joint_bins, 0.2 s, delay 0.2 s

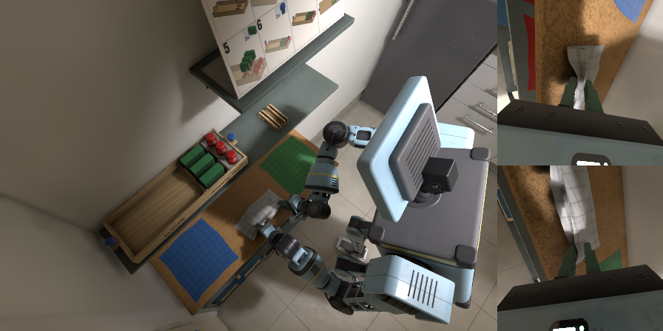R joints 107 1 -112 101 -151 90 38, 496 46 758, 72 -4 -69, 66 -25 71, 17. L joints 36 8 -9 117 15 -76 -95, 544 185 757, 67 -24 -71, 67 -23 71, 17. Torso joints 366. Base. Camera 415 451 1978, 22 -38 -90, -90 -43 -4

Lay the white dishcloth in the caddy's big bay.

132 134 141 135 146 125 121 113 141 130 126 132 123 95 133 114 128 128 128 128
